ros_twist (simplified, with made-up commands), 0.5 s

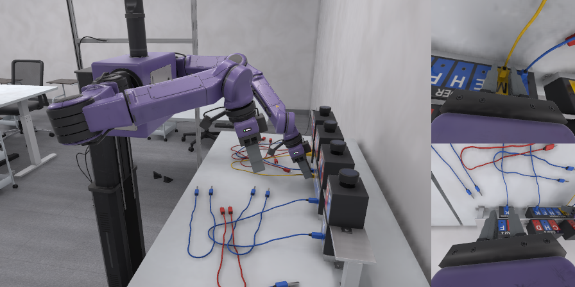R 506 -375 1114, 28 7 -96, -24 97 0, 26. L 660 24 907, 45 0 -89, 0 100 0, 26. Base. Camera 561 -1085 1446, -20 91 -37, 98 21 -1

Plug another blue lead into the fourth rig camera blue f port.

right_twist: {linear: {x: 0.032, y: -0.052, z: -0.080}, angular: {x: 0.02, y: -0.07, z: 0.06}}
right_gripper: {position: 0.026}
left_twist: {linear: {x: -0.057, y: 0.034, z: 0.077}, angular: {x: 0.00, y: 0.03, z: -0.03}}
left_gripper: {position: 0.026}
cmd_vel: {linear: {x: -0.001, y: 0.000}, angular: {z: 0.000}}
